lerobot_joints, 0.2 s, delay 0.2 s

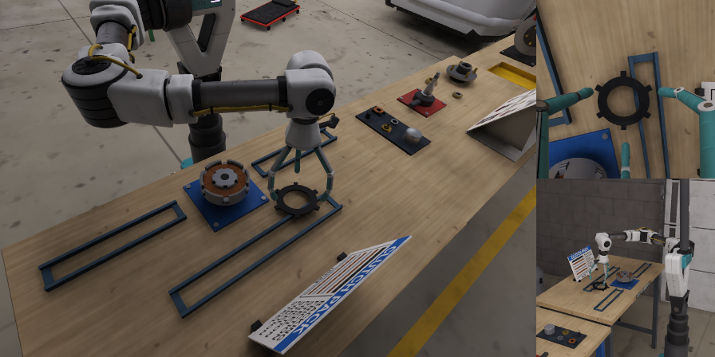R joints 95 28 -86 87 -97 90 -83, 600 -35 64, 15 0 -99, 77 -62 11, 123, tips 0 -68 200, 59 34 200, -59 34 200. Torso joints 302. Base. Camera 894 -400 621, -49 43 -76, 59 80 8
{"j1.pos": 94.7, "j2.pos": 27.8, "j3.pos": -85.8, "j4.pos": 86.5, "j5.pos": -97.3, "j6.pos": 90.1, "j7.pos": -83.0, "grip.pos": 70, "thumb_x.pos": 0.0, "thumb_y.pos": -68.0, "thumb_z.pos": 199.6, "index_x.pos": 58.9, "index_y.pos": 34.1, "index_z.pos": 199.6, "middle_x.pos": -58.7, "middle_y.pos": 33.8, "middle_z.pos": 199.6, "t1.pos": 301.9, "forward.pos": 0.0, "left.pos": 0.0, "turn_left.pos": 0.0}

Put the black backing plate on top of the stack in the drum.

{"j1.pos": 93.7, "j2.pos": 28.1, "j3.pos": -86.3, "j4.pos": 87.0, "j5.pos": -98.4, "j6.pos": 88.5, "j7.pos": -82.4, "grip.pos": 71, "thumb_x.pos": 0.0, "thumb_y.pos": -68.0, "thumb_z.pos": 199.5, "index_x.pos": 59.2, "index_y.pos": 34.1, "index_z.pos": 199.6, "middle_x.pos": -59.1, "middle_y.pos": 34.0, "middle_z.pos": 199.6, "t1.pos": 302.0, "forward.pos": 0.0, "left.pos": 0.1, "turn_left.pos": 0.0}
